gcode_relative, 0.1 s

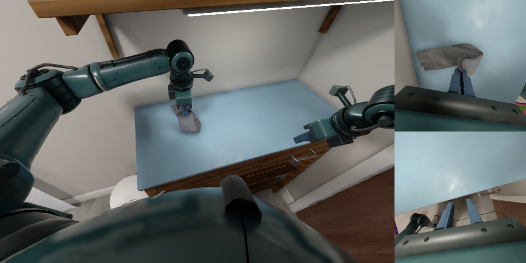R 451 -247 245, 35 16 -92, 42 -91 0, 30. L 502 148 238, 11 3 -99, -94 -32 -12, 4. Base. Head 12 50. Camera 105 16 613, 63 14 -76, 21 -98 0

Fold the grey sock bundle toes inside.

T2 G91 G1 X14.7 Y5.2 Z-8.5 A0.2 B-0.2 C4.2 S0.4
